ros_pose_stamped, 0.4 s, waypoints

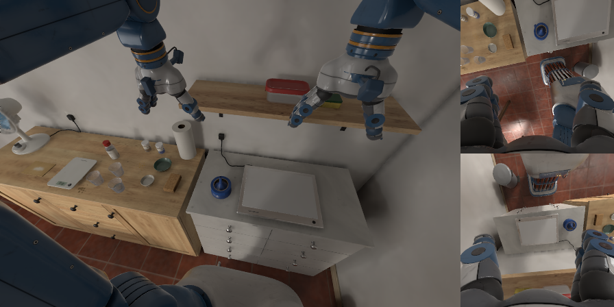R 369 -128 667, -9 1 -100, 18 98 -1, 115, tips 0 -72 116, 15 70 117, -15 70 117. L 406 228 631, 14 -2 -99, -15 -99 0, 115, tips 0 72 116, 15 -71 117, -15 -71 117. Camera 58 15 872, 68 13 -72, 19 -98 0
right_pose: {position: {x: 0.3694, y: -0.1276, z: 0.6672}, orientation: {x: -0.088, y: -0.995, z: -0.001, w: 0.045}}
right_gripper: {position: 0.1146}
right_thumb: {thumb_x: 0.0000, thumb_y: -0.0717, thumb_z: 0.1157}
right_index: {index_x: 0.0153, index_y: 0.0705, index_z: 0.1174}
right_middle: {middle_x: -0.0153, middle_y: 0.0705, middle_z: 0.1174}
left_pose: {position: {x: 0.4058, y: 0.2279, z: 0.6314}, orientation: {x: 0.995, y: -0.074, z: 0.068, w: 0.003}}
left_gripper: {position: 0.1146}
left_thumb: {thumb_x: 0.0000, thumb_y: 0.0720, thumb_z: 0.1156}
left_index: {index_x: 0.0152, index_y: -0.0706, index_z: 0.1173}
left_middle: {middle_x: -0.0152, middle_y: -0.0706, middle_z: 0.1173}

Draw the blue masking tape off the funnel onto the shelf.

right_pose: {position: {x: 0.4216, y: -0.0682, z: 0.5397}, orientation: {x: -0.257, y: -0.958, z: -0.030, w: 0.123}}
right_thumb: {thumb_x: 0.0000, thumb_y: -0.0716, thumb_z: 0.1158}
left_pose: {position: {x: 0.4427, y: 0.2334, z: 0.4901}, orientation: {x: 0.953, y: -0.222, z: 0.202, w: 0.041}}
